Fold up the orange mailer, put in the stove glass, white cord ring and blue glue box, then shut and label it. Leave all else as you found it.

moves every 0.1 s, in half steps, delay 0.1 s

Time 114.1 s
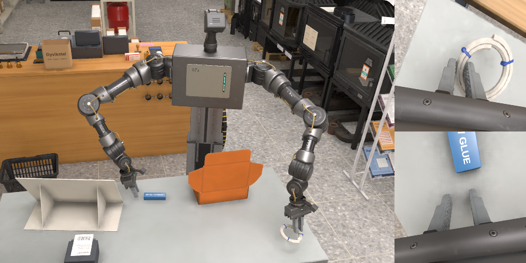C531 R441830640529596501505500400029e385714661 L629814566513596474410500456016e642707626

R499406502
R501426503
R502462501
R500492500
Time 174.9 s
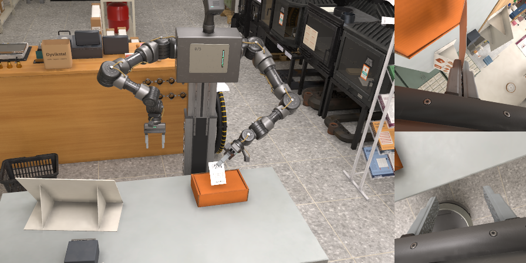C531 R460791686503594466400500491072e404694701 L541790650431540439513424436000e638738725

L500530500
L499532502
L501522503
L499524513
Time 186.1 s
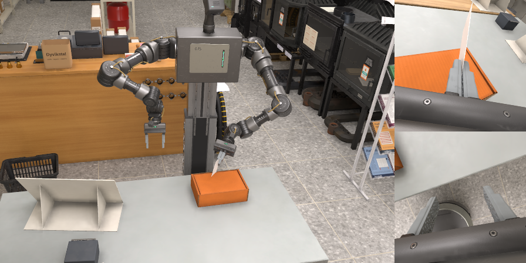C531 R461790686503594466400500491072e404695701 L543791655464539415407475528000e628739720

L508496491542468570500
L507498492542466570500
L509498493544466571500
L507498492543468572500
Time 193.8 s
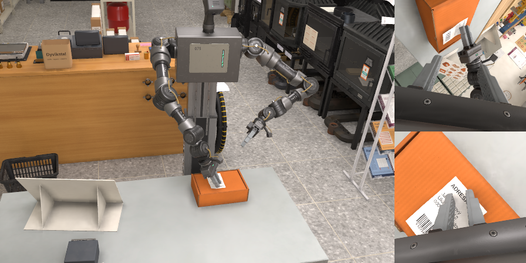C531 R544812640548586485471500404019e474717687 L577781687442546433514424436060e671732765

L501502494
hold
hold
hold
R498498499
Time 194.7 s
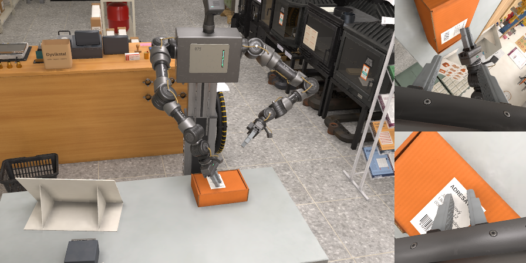C531 R544811639545587479457501410025e471717687 L577781686442546433514424436060e671732765

R498498492504582505500
R500500493504580505500
R495502492504580505503
R496502495502570504500
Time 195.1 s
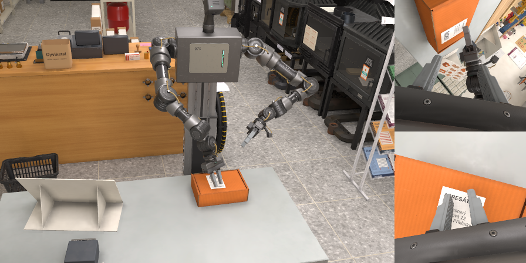C531 R544811637525589462415501447028e478720689 L577781687442546433514424436060e671732765

R497502498502556504500
R498502499501532503500
R499506502 L499500502
R498514499500502500500
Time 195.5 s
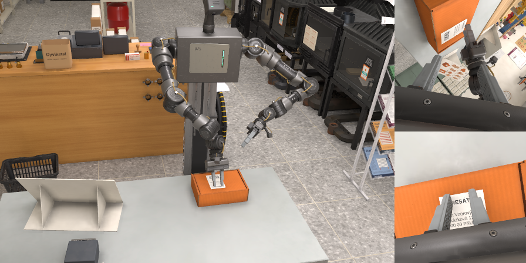C531 R543811637510590457403500478028e485722691 L577781687442546433514424436060e671732765

R498518499
R498514499
R499508502
R499498502
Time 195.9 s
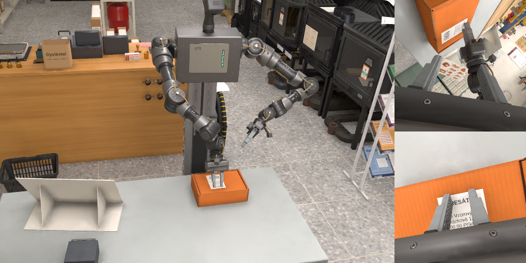C531 R543813636510590457402500478027e486723692 L577781687442546433514424436060e671732765

R498486508
R490486536e469490486
R484496565
R486514555
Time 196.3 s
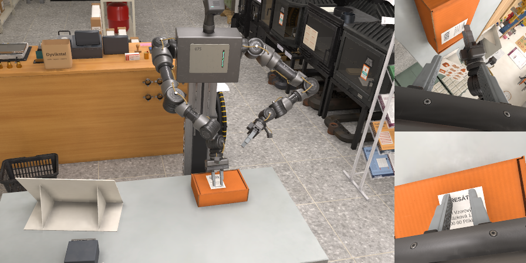C531 R542811641510590457402500478028e480722690 L577781687442546433514424436060e671732765

R493522524
R499518502
R503508499
R503496499
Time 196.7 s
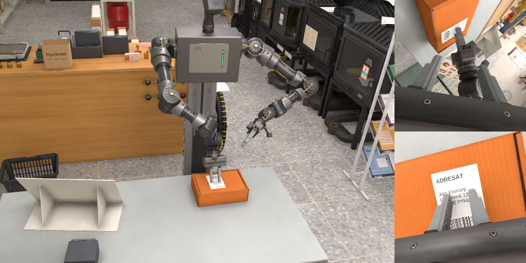C531 R540813646510590457402500478028e479723690 L577781687442546433514424436060e671732765

R501486505
R492486537
R483498567
R485514556
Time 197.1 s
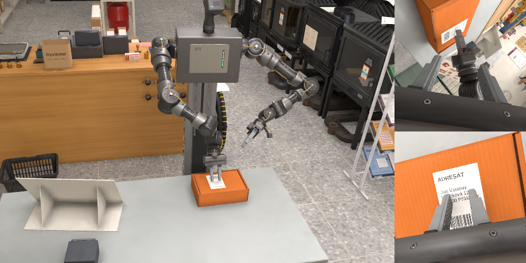C531 R540811651510590457403500478028e475724690 L577781687442546433514424436060e671732765

R493522524
R498518503
R501508498
R501496498
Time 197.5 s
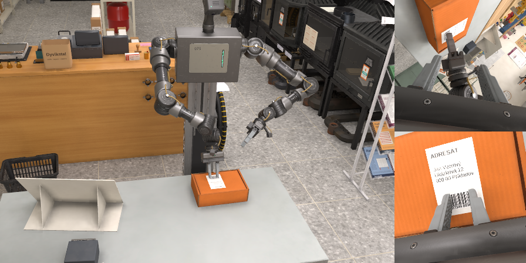C531 R538813656510590457402500478028e474725690 L577781687442546433514424436060e671732765

R501486498
R501484498
hold
hold
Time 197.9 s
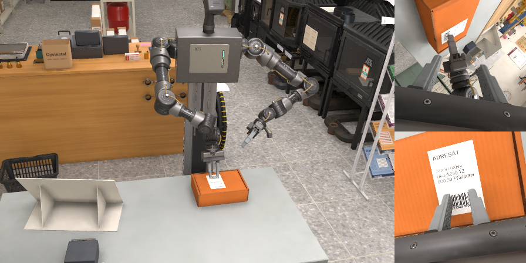C531 R538811656510590457402500478028e473724690 L577781687442546433514424436060e671732765

R500498500
hold
hold
hold
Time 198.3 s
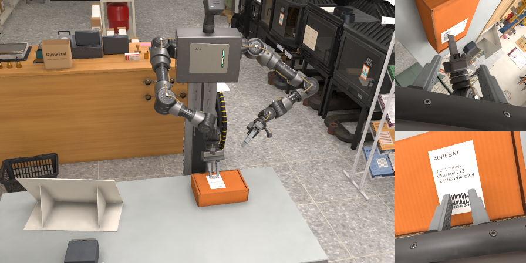C531 R539811656510590457402500478028e473724690 L577781687442546433514424436060e671732765

hold
hold
R488456504500500500509
R472414511500500500533
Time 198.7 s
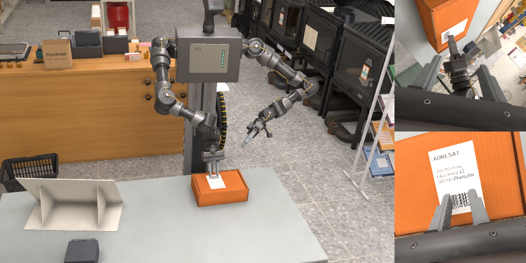C531 R538808656510590458402500478028e472723689 L577781687442546433514424436060e671732765

R452404518
R434420528500500500540e442442477
R426428530500500500535e446416474
R426430530501500503536e453398474
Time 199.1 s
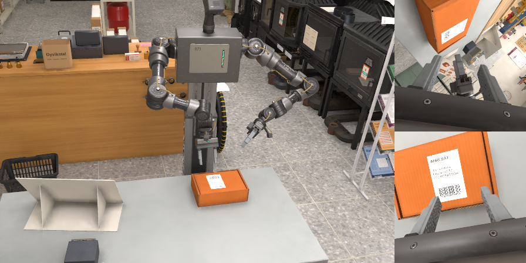C531 R526791661511590457403501478079e461711684 L577781687442546433514424436060e671732765

R434440528e463400480
R446452524e473410486
R467472515e484444492
Re495478497
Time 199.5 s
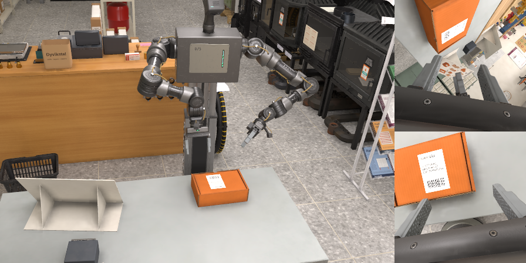C531 R516781666510590457403500477100e455694681 L577781687442546433514424436060e671732765

hold
hold
hold
hold
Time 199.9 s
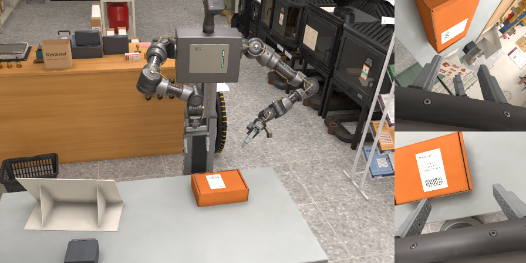C531 R515781666510590457403500478100e455694681 L577781687442546433514424436060e671732765

hold
hold
hold
hold
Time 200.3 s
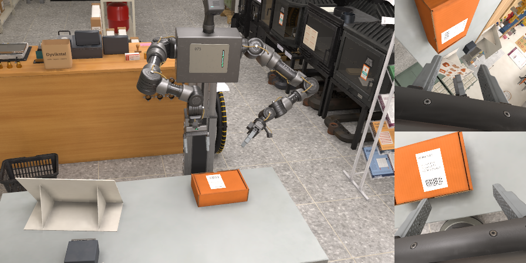C531 R515781666510590457403500478100e455693681 L577781687442546433514424436060e671732765

hold
hold
hold
hold
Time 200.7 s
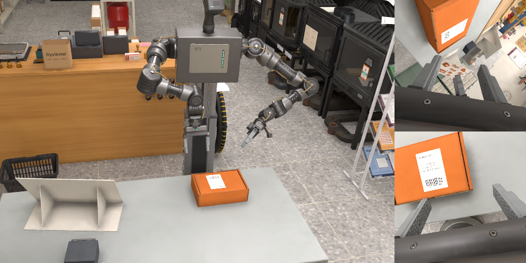C531 R515781666510590457403500478100e455693681 L577781687442546433514424436060e671732765

hold
hold
hold
hold
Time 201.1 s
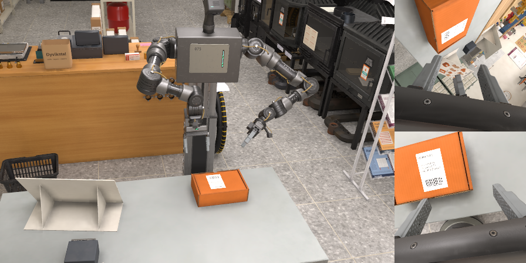C531 R515781666510590457403500478100e455693681 L577781687442546433514424436060e671732765

done
